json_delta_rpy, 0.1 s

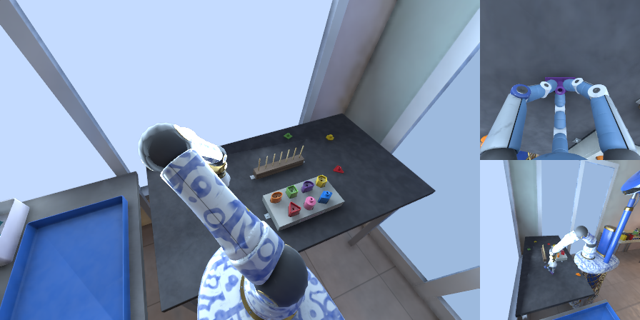R 474 -26 26, 0 0 -100, -11 -99 0, 12, tips 0 -14 146, 13 7 146, -12 7 145. Base. Camera 10 116 801, 59 -30 -75, -45 -89 0

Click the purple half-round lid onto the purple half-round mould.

{"arm": {"position": {"x": -0.2, "y": 0.1, "z": 0.7}, "rotation": {"roll": 0.0, "pitch": 0.0, "yaw": 0.2}, "grip": 0.00}}
